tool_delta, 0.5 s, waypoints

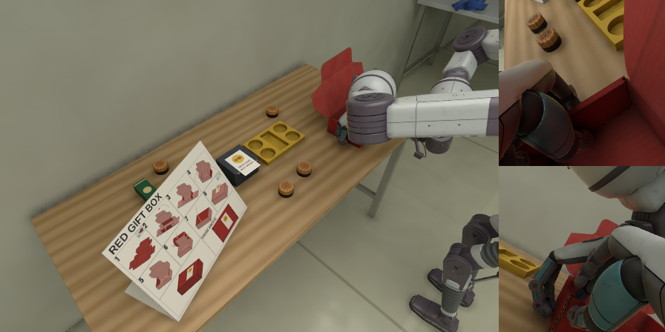R 431 834 971, -59 69 42, -50 -72 48, 30, tips 22 33 153, 30 83 155, 6 83 154. L 370 894 1015, 6 99 14, 74 -14 66, 9, tips 22 -48 152, 30 -74 154, 6 -79 153. Base. Camera 1697, -3 72 69, 100 4 0

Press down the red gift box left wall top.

R497492513500500500501t500500500i500500500m500501500 L500500503500500500491t501493498i500504499m500500500
